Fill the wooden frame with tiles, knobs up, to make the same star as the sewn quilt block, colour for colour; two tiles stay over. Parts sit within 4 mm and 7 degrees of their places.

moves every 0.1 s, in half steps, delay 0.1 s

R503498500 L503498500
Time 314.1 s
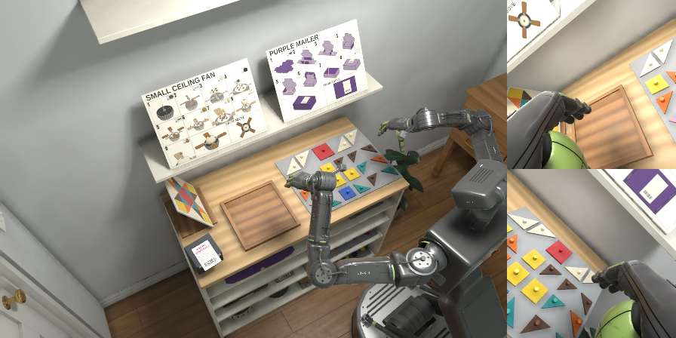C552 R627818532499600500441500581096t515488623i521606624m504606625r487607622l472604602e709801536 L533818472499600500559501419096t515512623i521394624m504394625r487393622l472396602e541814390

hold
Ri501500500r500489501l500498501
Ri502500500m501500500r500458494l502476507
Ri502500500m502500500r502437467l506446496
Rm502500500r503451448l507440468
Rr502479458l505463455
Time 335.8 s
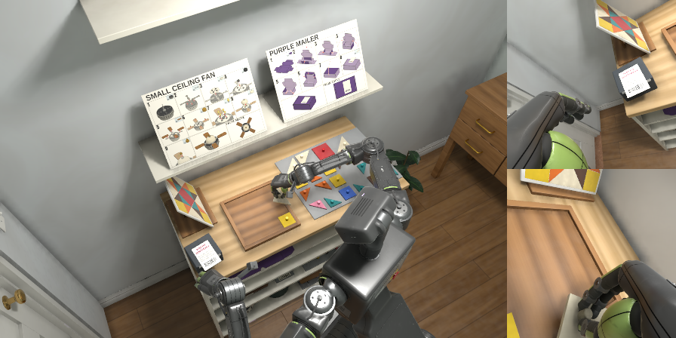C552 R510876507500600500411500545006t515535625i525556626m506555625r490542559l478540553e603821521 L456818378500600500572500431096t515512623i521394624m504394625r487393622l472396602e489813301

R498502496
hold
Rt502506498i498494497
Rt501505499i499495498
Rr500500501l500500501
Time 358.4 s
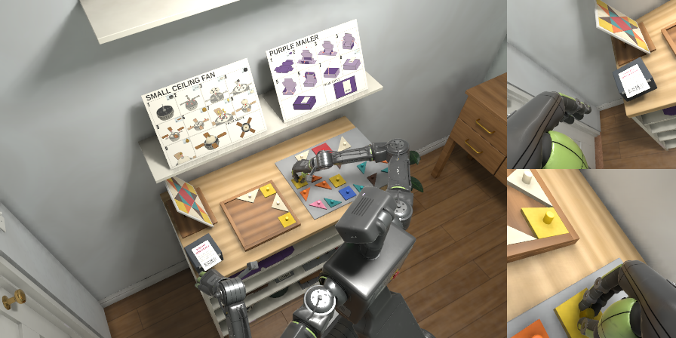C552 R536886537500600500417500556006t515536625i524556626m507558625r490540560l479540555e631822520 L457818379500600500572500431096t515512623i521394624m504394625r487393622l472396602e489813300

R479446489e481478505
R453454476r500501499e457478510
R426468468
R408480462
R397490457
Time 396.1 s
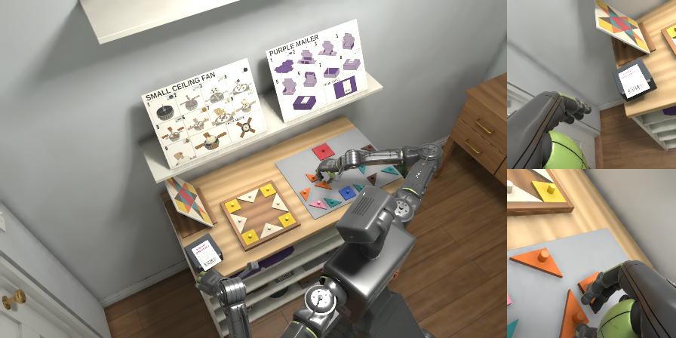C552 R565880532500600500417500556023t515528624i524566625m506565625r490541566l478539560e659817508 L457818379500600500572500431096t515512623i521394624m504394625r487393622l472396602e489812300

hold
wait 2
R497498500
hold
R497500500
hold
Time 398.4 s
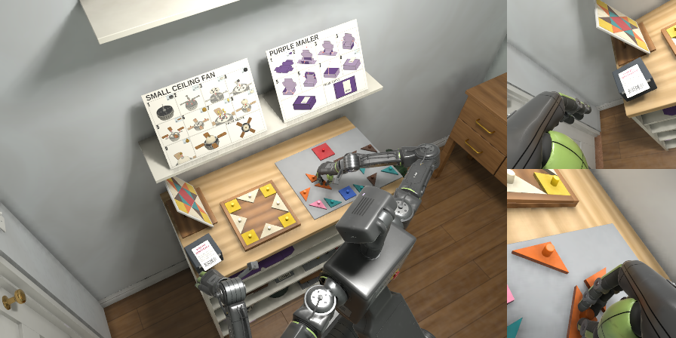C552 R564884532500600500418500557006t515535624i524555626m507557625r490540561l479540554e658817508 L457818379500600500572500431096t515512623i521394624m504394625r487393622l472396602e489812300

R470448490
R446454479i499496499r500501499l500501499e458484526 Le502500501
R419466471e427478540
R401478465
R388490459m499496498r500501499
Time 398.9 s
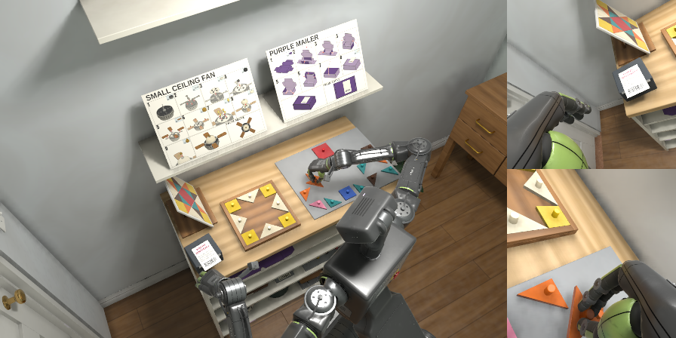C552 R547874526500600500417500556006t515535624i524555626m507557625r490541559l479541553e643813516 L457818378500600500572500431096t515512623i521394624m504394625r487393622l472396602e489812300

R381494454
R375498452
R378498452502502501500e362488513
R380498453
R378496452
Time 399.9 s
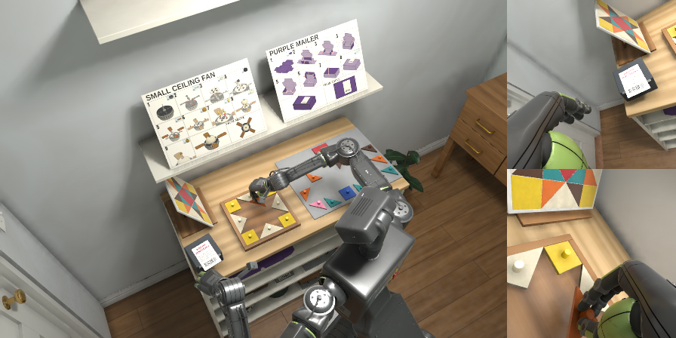C552 R485874502500600500418500557006t515535624i524555626m506557625r490542558l479541553e580812514 L456818379500600500572500431096t515512623i521394624m504394625r487393622l472396602e489813301

R420508469
R443512479
R461512485e463508469
R482508494
hold
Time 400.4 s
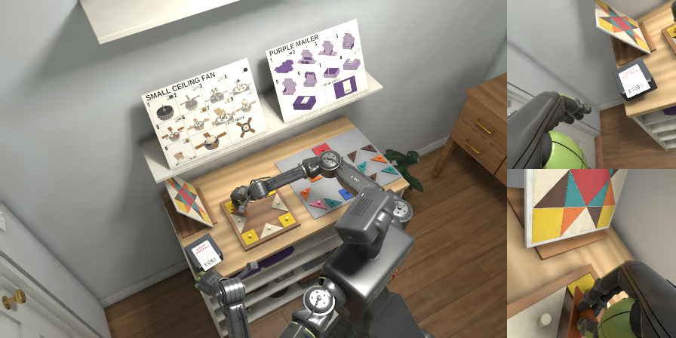C552 R467877495501600500418501557006t515535624i524555626m506557625r490542558l479541553e561816503 L456818379500600500572500430096t515512623i521394624m504394625r487393622l472396602e489812301

hold
hold
hold
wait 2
R506496499
hold
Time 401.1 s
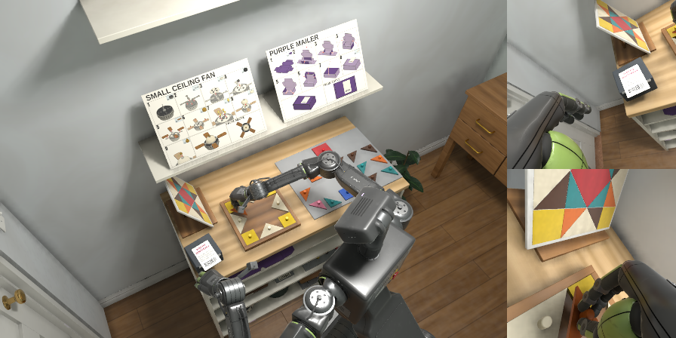C552 R467877495500600500418500557006t515535624i524555626m506557625r490542558l479541553e561816502 L456818378500600500572500431096t515512623i521394624m504394625r487393622l472396602e489812300

hold
hold
R502512501498496503500
R502526501494492505500
R504528501
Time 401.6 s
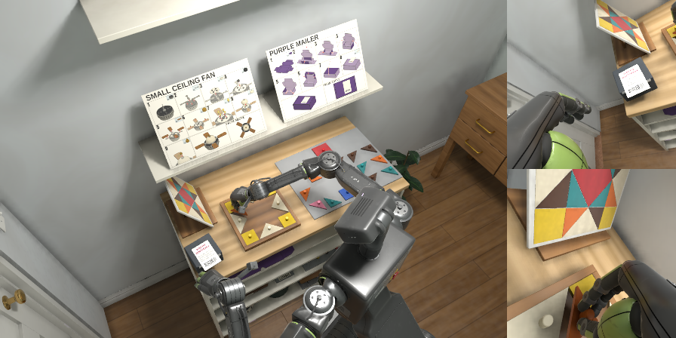C552 R467880495499600498417500555006t515535624i524555626m506557625r490542558l479541553e562818503 L456818378500600500572500431096t515512623i521394624m504394625r487393622l472396602e489812300

R503520500
R498512499
R494506498
R496500499
R497500500
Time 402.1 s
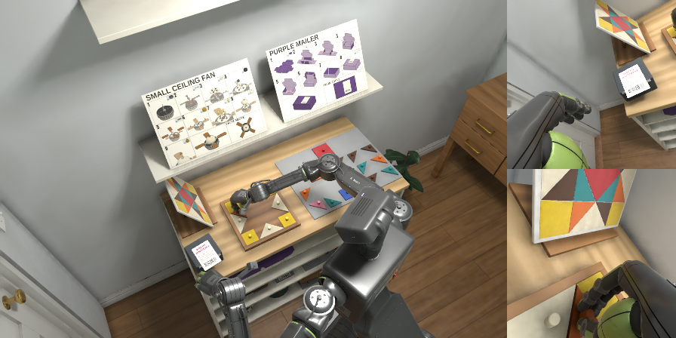C552 R466884495498600497416500554006t515535624i524555626m506557625r490542558l479541553e561820502 L456818378500600500572500431096t515512623i521394624m504394625r487393622l472396602e489812300

R500502500
R500504500
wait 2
R504498501t500506499m500497499
Rt500502500i500499500m500499500
Rt500499500i500501500m500501500
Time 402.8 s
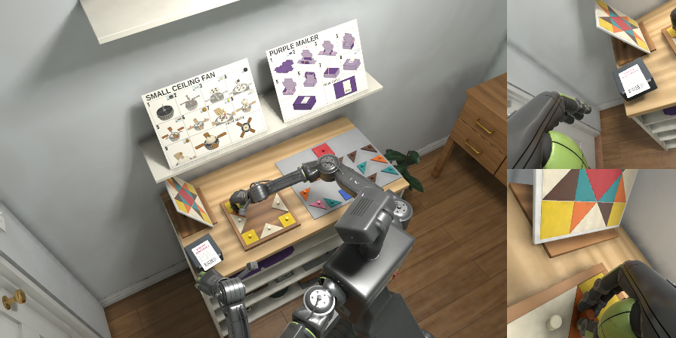C552 R465884495498600497416500554007t515534625i525555626m506557626r490542558l479541553e561821502 L456818379500600500572500431096t515512623i521394624m504394625r487393622l472396602e489812300

R503496500t500497500i500503500m500503500
R503492500t500495500i500506500m500505500
R502484501t500492500i500512500m500509500r500500502l500500502
R504470501t500496500i499508500m500506500l500500503
R512458504m500503500r500497504l500499503
R535460517r500498504l500500503e526472525
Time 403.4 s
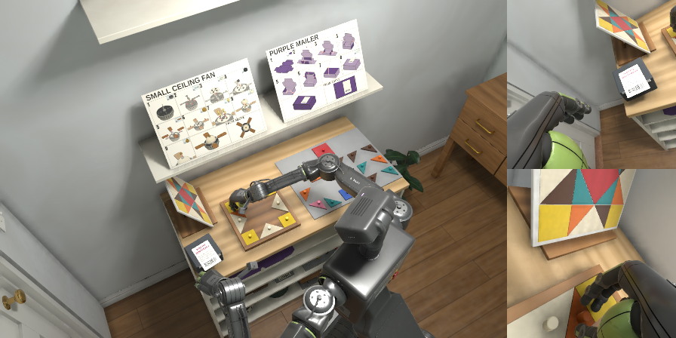C552 R466880495498600497416500554024t515527625i524566626m506566625r490542560l478541555e562818503 L456818379500600500572500430096t515512623i521394624m504394625r487393622l472396602e489812300

R557466531l500500502e549470538 Le500502500
R580478544r500500502l500500502e568478547
R596488549501500498500r500500502
R604492555
R607496557l501499501
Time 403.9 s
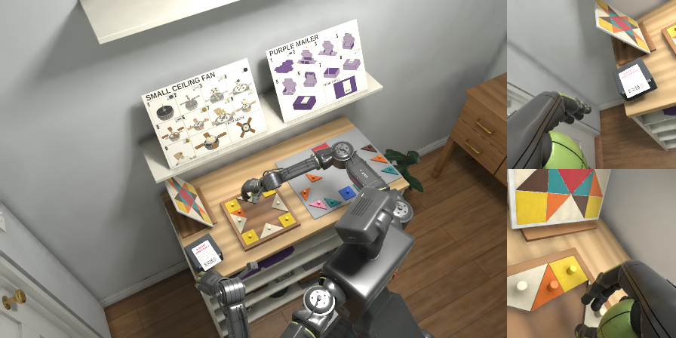C552 R482874504498600498416499555024t515528625i523566626m506566625r490540565l478540558e577813513 L456818379500600500572500431096t515512623i521394624m504394625r487393622l472396602e489813301

R610498557500502497500r500501501l501499501e606490533
R610498557
R609498555
R610500557
R609500558501500498500e611500499
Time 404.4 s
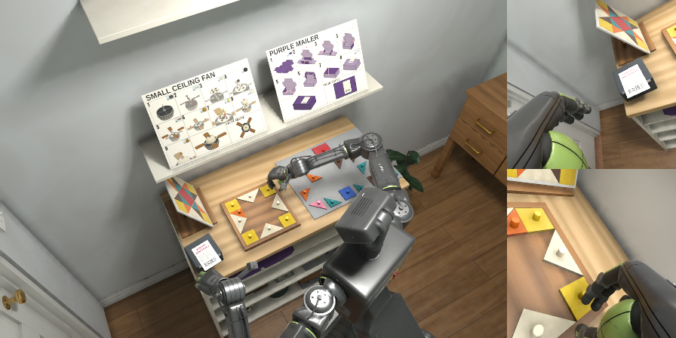C552 R514874521499600499417500555024t515528625i523566626m506566625r490540566l479539559e613813522 L456818379500600500572500430096t515512623i521394624m504394625r487393622l472396602e489813300

R609500558e610498491
R604502555e601500484
R600508551500502497500
R586512546
R574516539
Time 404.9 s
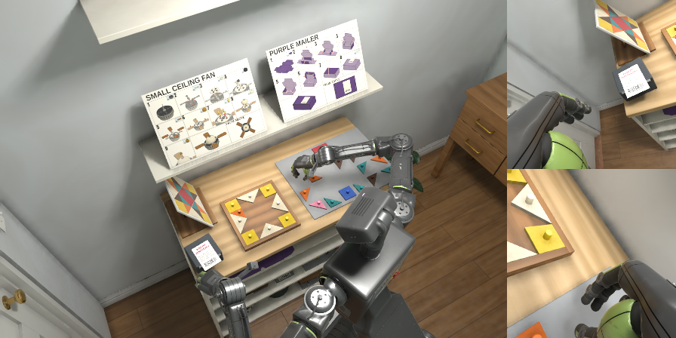C552 R539875535500600500417500556024t515528625i523566626m506566625r490540566l479539559e635813519 L457818379500600500572500431096t515512623i521394624m504394625r487393622l472396602e489813300

R555524530
R538526519
R518518509
R506506505
hold
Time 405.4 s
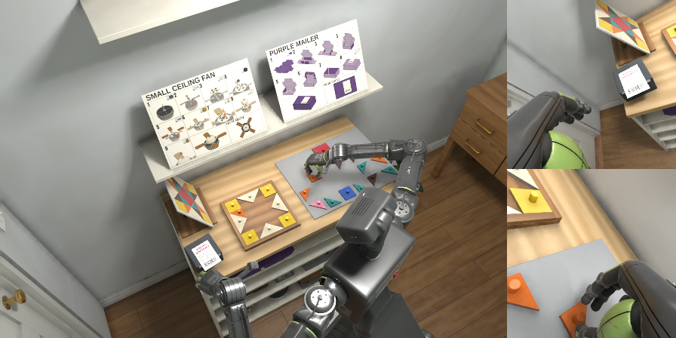C552 R552881542500600500417500556024t515528625i523566626m506566625r490540566l479539559e646816515 L457818379500600500572500431096t515512623i521394624m504394625r487393622l472396602e489813300

hold
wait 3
R498498499
hold
hold
R500500500
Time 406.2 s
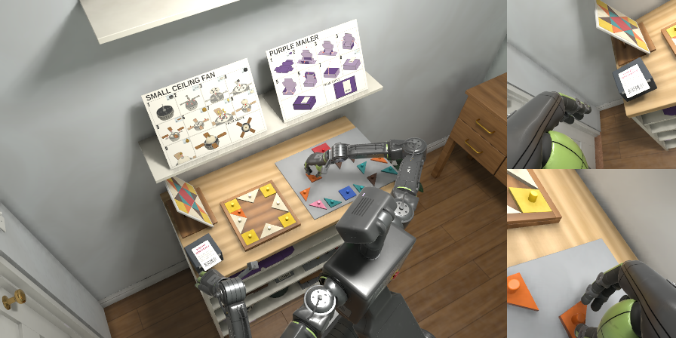C552 R552880542500600500417500556024t515528625i523566626m506566625r490540566l479539559e646816515 L457818379500600500572500431096t515512623i521394624m504394625r487393622l472396602e489813301

hold
R500506500t500507500i500493500m500495500
R502518501
R503526500t500507500i500492500m500495500
R501524498t500506499i500493499m500495499
R501516498t500506499i500492499m500495500
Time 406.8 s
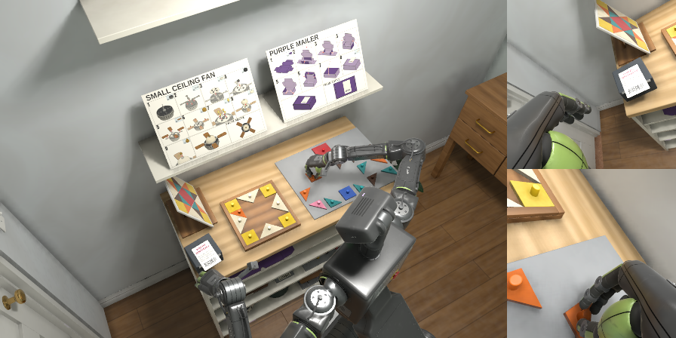C552 R552885542500600500417501556010t515535625i524558626m506560625r490540566l479539559e645817515 L457818379500600500572500431096t515512623i521394624m504394625r487393622l472396602e489813300

Rt500501499i500498499m500498500
Rt500506498i499498499m500499499r500500499
R503502500500500500500t501509497i499497498m500498498r500500497l500500497
Rt501508498i499497499
Rr500500497
R500502500r500500497l501501498
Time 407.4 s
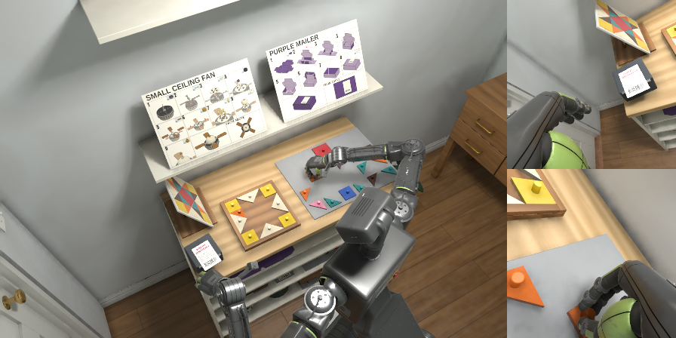C552 R552886542500600500417500556006t515536624i524556625m506559625r490540563l479539557e645817515 L457818378500600500572500431096t515512623i521394624m504394625r487393622l472396602e489813300

Ri499496499r500500497l501501498
hold
R500488500r500501498l500500498
R498466499
R490448490
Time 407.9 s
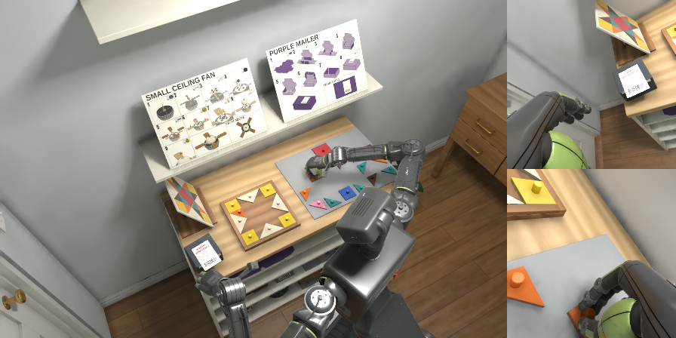C552 R552884541500600500417500556006t515537624i524556626m506559625r491541560l479540554e645817515 L457818379500600500572500431096t515512623i521394624m504394625r487393622l472396602e489813300

R476448472m500497499r499501499l500501499
R458460453e471480511
R443472439
R435484427
R429492418500502500500
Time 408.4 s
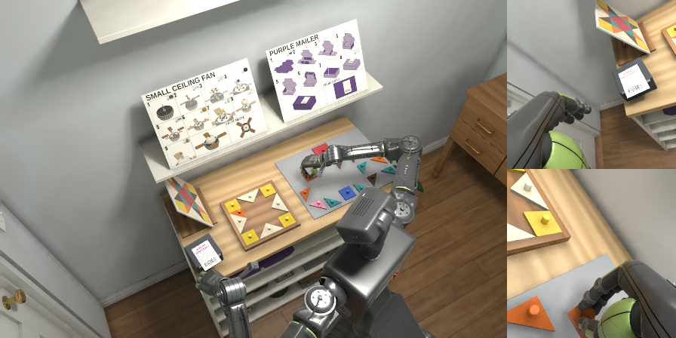C552 R542874530500600500417500556006t515537624i524556626m506559625r490542559l479541553e636813518 L457818378500600500572500431096t515512623i521394624m504394625r487393622l472396602e489813301

R426496416
R426498416
R428500417e400492509
R432502421
R437504427
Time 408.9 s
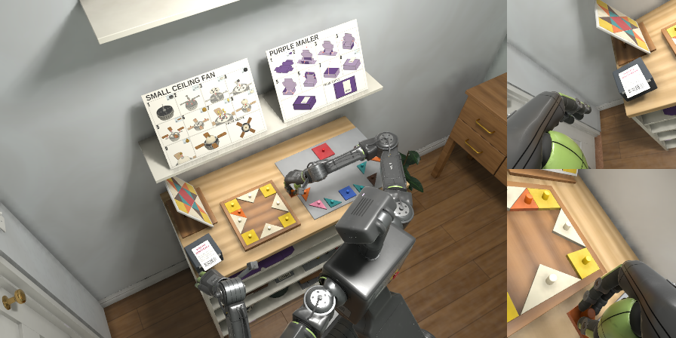C552 R524874510500600500418500557006t515537624i524556626m506559625r490542559l479541553e616812522 L457818379500600500572500431096t515512623i521394624m504394625r487393622l472396602e489813301

R447508437
R459510451
R471514465
R484512478e466502492
hold
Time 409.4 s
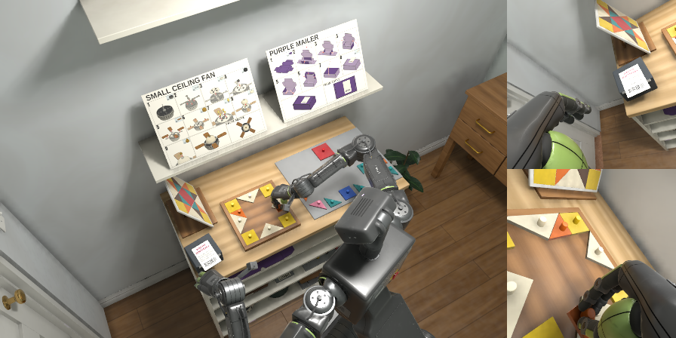C552 R510877493500600500418500557006t515537624i524556626m506559625r490542559l479541553e594814520 L456818378500600500572500431096t515512623i521394624m504394625r487393622l472396602e489813301

R501498498
hold
R503498500500502500500
hold
hold
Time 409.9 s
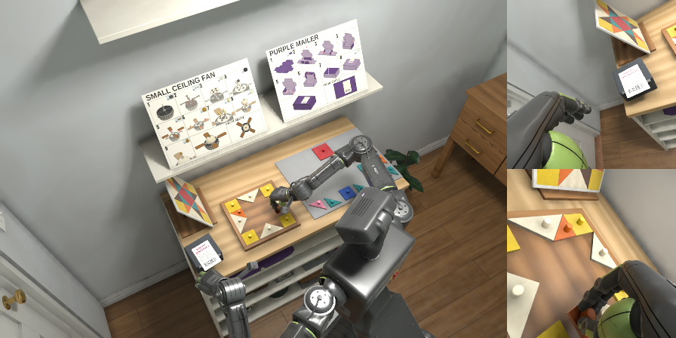C552 R509877493500600500418500558006t515537624i524556626m506559625r490542559l478541553e594814519 L457818379500600500572500431096t515512623i521394624m504394625r487393622l472396602e489813301

R502512501500502500500
R503526502499504502500
R504528501
R503520500
R504512501
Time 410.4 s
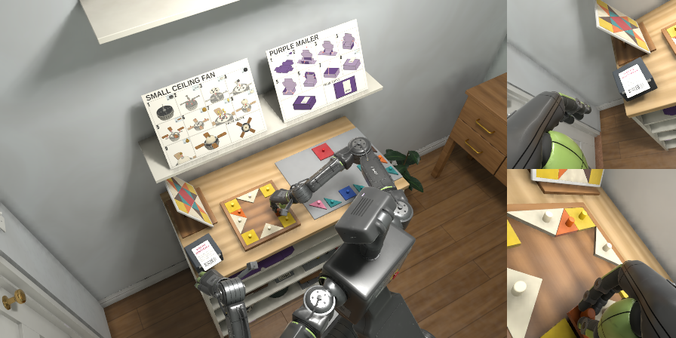C552 R509882493500600499419500559006t515537624i524556626m506559625r490542559l478541553e593817519 L457818379500600500572500431096t515512623i521394624m504394625r487393622l472396602e489813301

R507506500
R507502500
R506502502
R504502501
R503504500
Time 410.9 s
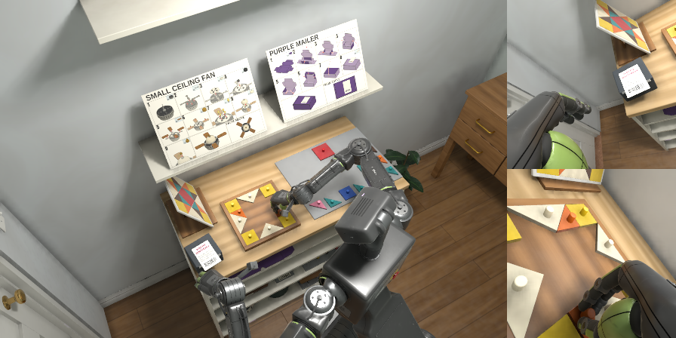C552 R510884493500600499419500559006t515537624i524556626m506559625r490542559l478541553e594818520 L457818378500600500572500431096t515512623i521394624m504394625r487393622l472396602e489813301

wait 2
Rt501505499i500497499
R503498500t500502500i500499500m500499500
Rt500499500i500501500m500501500
Rt500497500i500503500m500503500
R502492501t500495500i500505500m500505500
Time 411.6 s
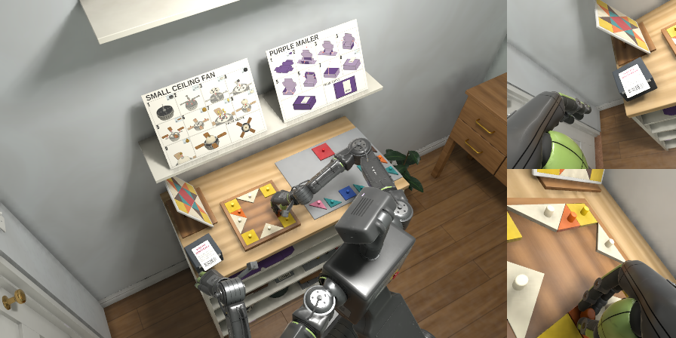C552 R510884493500600499419500559008t515536625i524556626m506560625r490542559l478541553e594818520 L457818379500600500572500431096t515512623i521394624m504394625r487393622l472396602e489813301

R502484501t500493500i500512500m500508500r500499503l500498502
R505470504i499508500m500504500r500499505l500499504
R512460507m500501500
R530460523i500499500r500500504l500500503e540474508
R554468541500502500500m500499500r500500502e566476510
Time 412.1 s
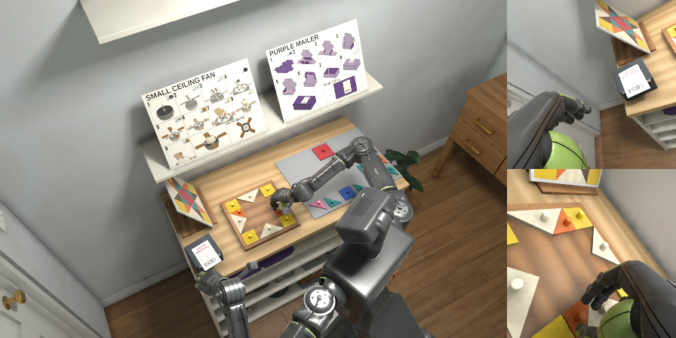C552 R511879494500600499419500559024t515528625i523566626m506567625r490541563l478540556e596816520 L456818378500600500572500431096t515512623i521394624m504394625r487393622l472396602e489813301

R576478558r500500502l500500502e600486511
R591486572l501500501e620494504
R599494578l501500501e630500494
R603496579500502500500e632506482
R604498582l500499501e626506470
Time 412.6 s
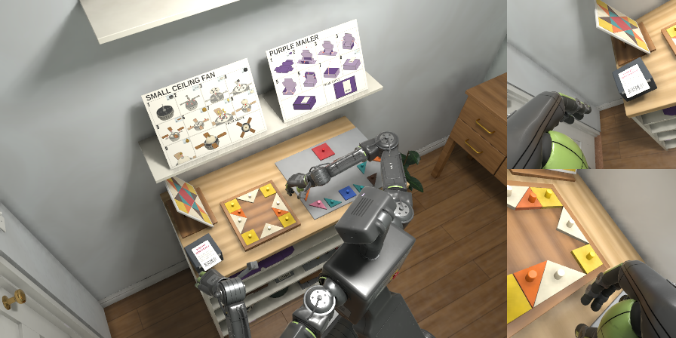C552 R531874510499600500420500560023t515528625i524565626m506566625r490541566l479540559e623813521 L457818379500600500572500430096t515512623i521394624m504394625r487393622l472396602e489813301

R604500582
R604498582
R604498585500502500500
R602500583
R602500581
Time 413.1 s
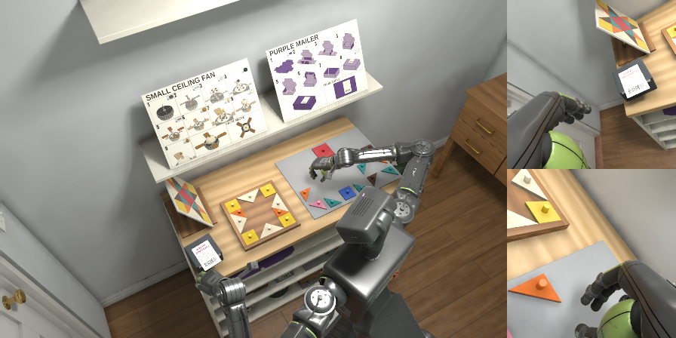C552 R559874532499600500421499561023t515528625i524565626m506566625r490541566l478539560e655816510 L457818378500600500572500431096t515512623i521394624m504394625r487393622l472396602e489813301

R602498583501502498500
R602498583
R602500581
R602500583
R601500582501500498500
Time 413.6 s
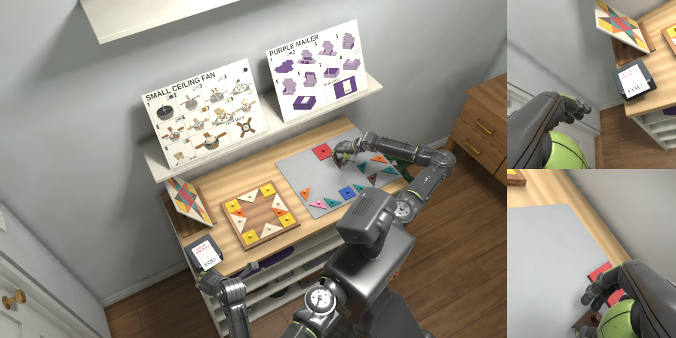C552 R587874555499600500422500562023t515528625i524565626m506566625r490541566l478539560e669818499 L457818379500600500572500431096t515512623i521394624m504394625r487393622l472396602e489813301

R601502582501502498500
R598504580
R593508573
R581512565501500498500
R569518555
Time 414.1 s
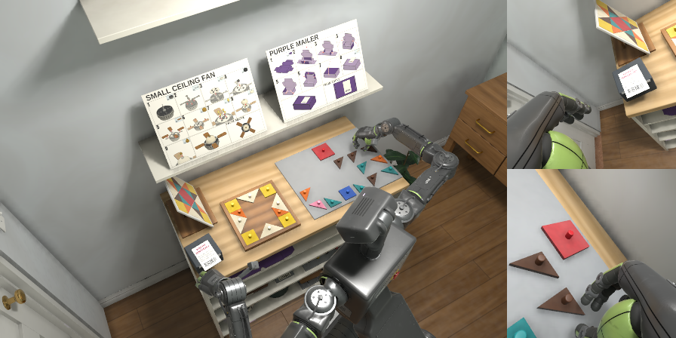C552 R616875578499600500422500563023t515528625i524565626m506566625r490541566l478539560e669818499 L457818379500600500572500431096t515512623i521394624m504394625r487393622l472396602e489813301

R551522542
R534524528
R517516513501502498500
R505504504
hold
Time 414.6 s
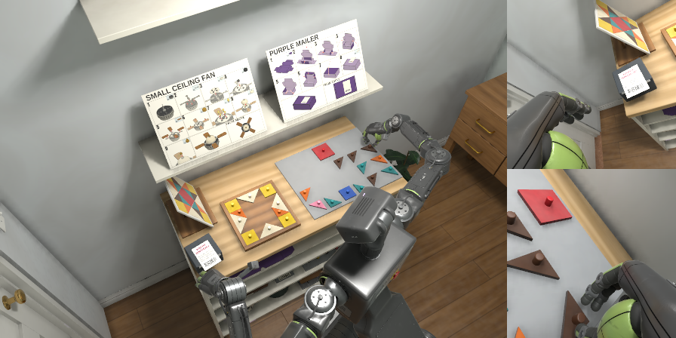C552 R626881586500600500423500563023t515528625i524565626m506566625r490541566l478539560e665818502 L457818379500600500572500431096t515512623i521394624m504394625r487393622l472396602e489813301

hold
hold
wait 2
R497500498
hold
R498498499
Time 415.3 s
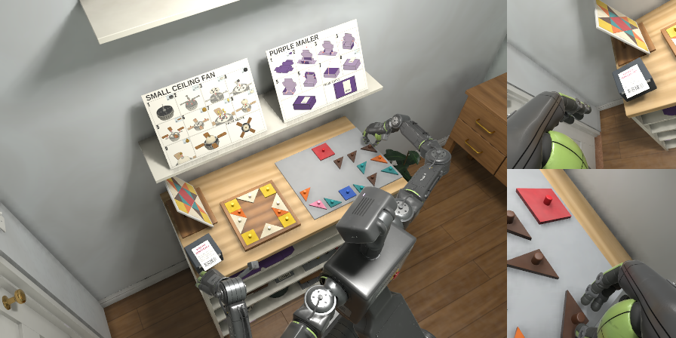C552 R626881586500600500423500564023t515528625i524565626m506566625r490541566l478539560e666818502 L457818379500600500572500431096t515512623i521394624m504394625r487393622l472396602e489813301

hold
R500500500t500506500i500493500m500495500
R498510499
R498518499t500506500i500493500m500495500
R500522497t500506500i500493500m500495500
R500518497t500506500i500493500m500495500
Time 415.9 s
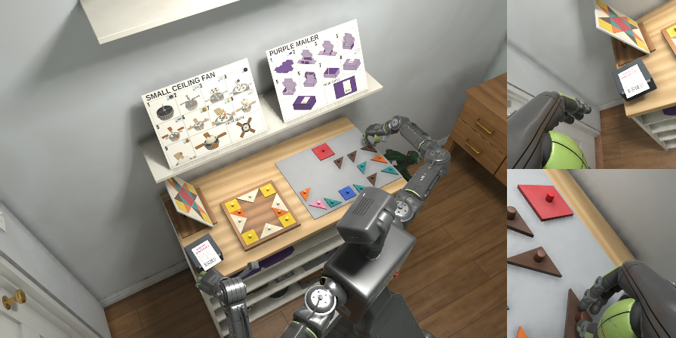C552 R626884586500600500423500564009t515535625i524557626m506559625r490541566l478539560e665818503 L457818379500600500572500431096t515512623i521394624m504394625r487393622l472396602e489813301

R500510500t500501499i500498499m500497500
Rt500506498i499497498m500498499l501500499
Rt501509497i499497498m500497498r500500497l501500497
hold
Rt501508498r500500497l501500497
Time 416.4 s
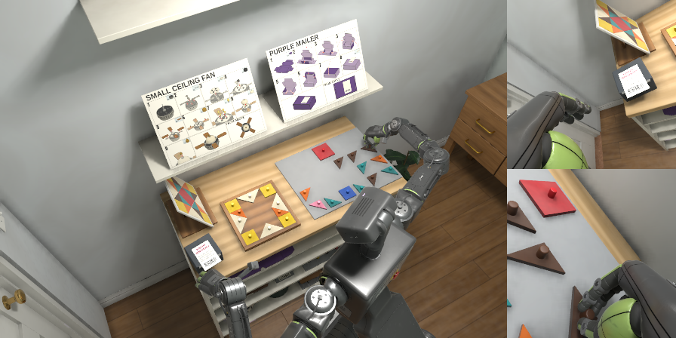C552 R626885586500600500423500564006t515536625i524555626m506558625r490541564l479539558e665818503 L457818379500600500572500431096t515512623i521394624m504394625r487393622l472396602e489813301

Rt500507498i499496499r500500497l501500497
hold
Rr500500497l500501498
R498496499
R498476499
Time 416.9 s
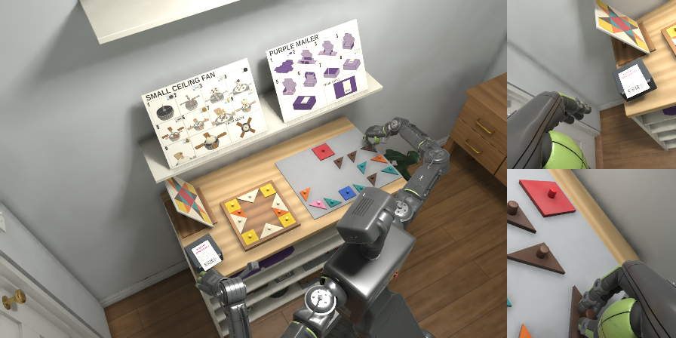C552 R626885586500600500423500564006t515536625i524554626m506559625r490540560l479540554e665818503 L457818379500600500572500431096t515512623i521394624m504394625r487393622l472396602e489813301

R492454497t501507498r500501499l500501499
R475448481
R454454462
R434466445
R419478431
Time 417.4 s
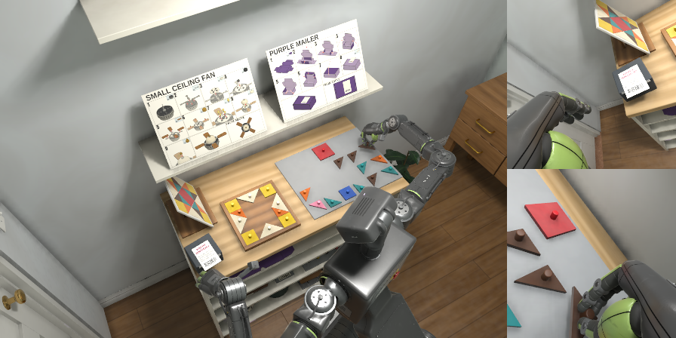C552 R620875580500600500423500564006t515536625i524554626m506559625r490541559l479541553e669818500 L457818379500600500572500431096t515512623i521394624m504394625r487393622l472396602e489813301

R408488422
R402494417
R399496415
R397498414
R397500414
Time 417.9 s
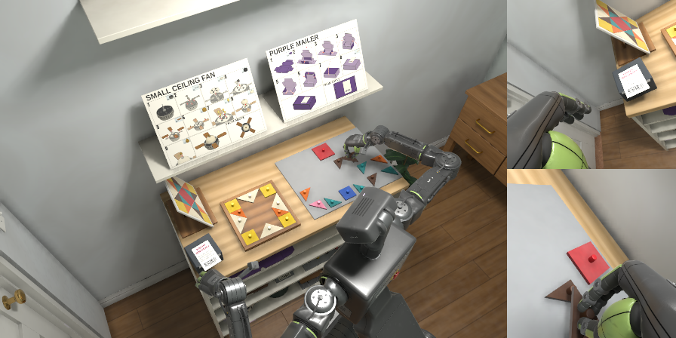C552 R592873556501600501423500564006t515536625i524554626m506559625r490541559l479541553e671817497 L457818379500600500572500431096t515512623i521394624m504394625r487393622l472396602e489813301

R399500415
R400498416
R399498415499500502500
R399500415e437500550 Le502500501
R400500416e423498554
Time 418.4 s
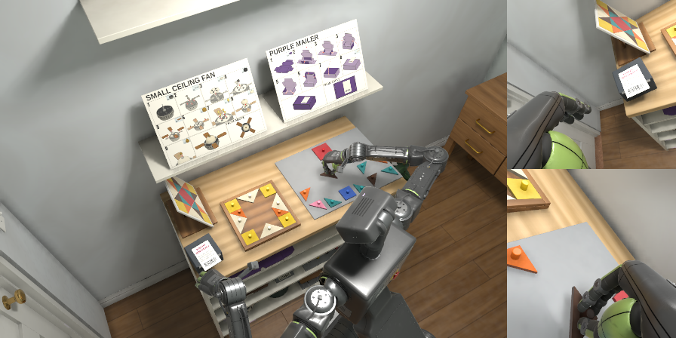C552 R565873533500600501423500563006t515536625i524554626m506559625r490541559l479541553e659818507 L457818378500600500572500431096t515512623i521394624m504394625r487393622l472396602e489813301

R400498416e407498555
R403500416e396500551
R400498416e379498546
R402498415
R402500415
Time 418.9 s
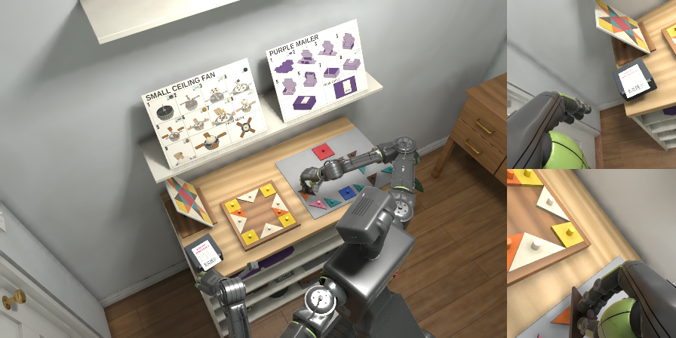C552 R540873513500600500423500564006t515536625i524554626m506559625r490541559l479541553e637817518 L457818379500600500572500431096t515512623i521394624m504394625r487393622l472396602e489813301

R403500416
R407500421e360500499
R412504425 Le503496500
R424506432
R437508441
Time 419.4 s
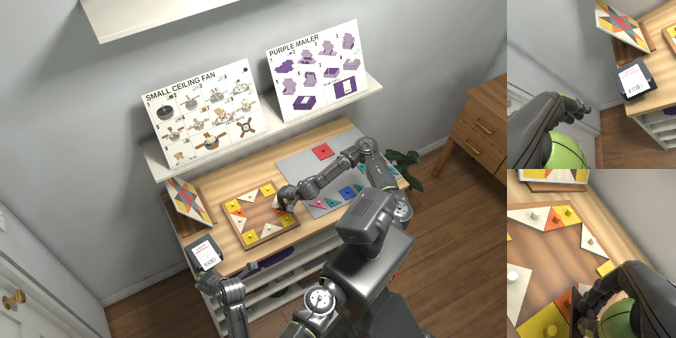C552 R513874489500600500423500564006t515536625i524554626m506559625r490541559l479541553e594819519 L456818378500600500572500431096t515512623i521394624m504394625r487393622l472396602e489813301

R454514458
R469516471
R485510486
hold
hold
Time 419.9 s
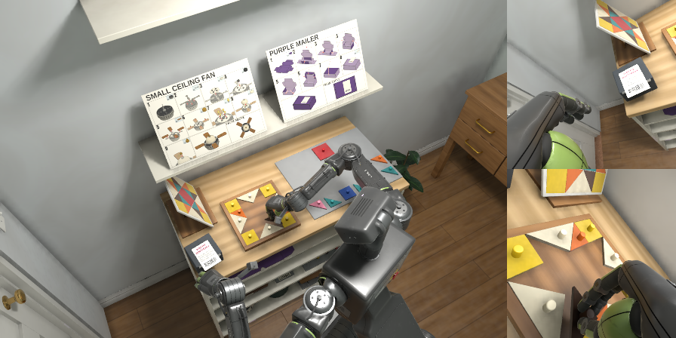C552 R505877482500600500423500564006t515536625i524554626m506559625r490541559l479541553e583821516 L456818379500600500572500431096t515512623i521394624m504394625r487393622l472396602e489813301

hold
hold
R503498500
R506498499
R507498500
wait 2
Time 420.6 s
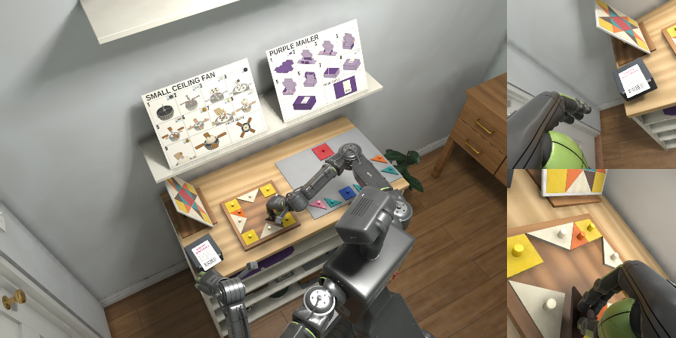C552 R505877482500600500423500564006t515536625i524554626m506559625r490541559l479541553e584821516 L456818378500600500572500431096t515512623i521394624m504394625r487393622l472396602e489813301

hold
R502510501499502504500
R503524502497504508500
R504526501
R503520500m500496498r500501499
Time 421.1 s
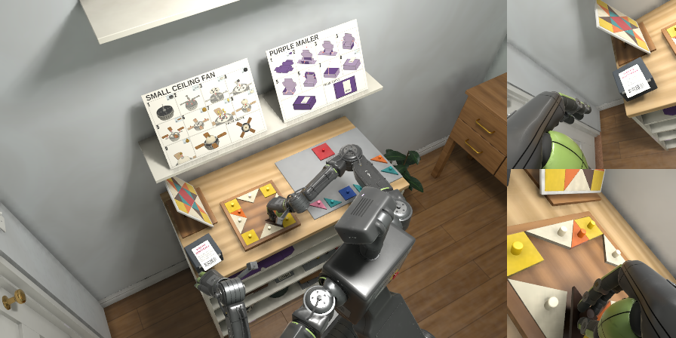C552 R505881483497600498424499565006t515536625i524554626m506559625r490541559l479541553e585824516 L456818378500600500572500431096t515512623i521394624m504394625r487393622l472396602e489813301

R505512496
R506506495
R508502496
R507502498
R504502498
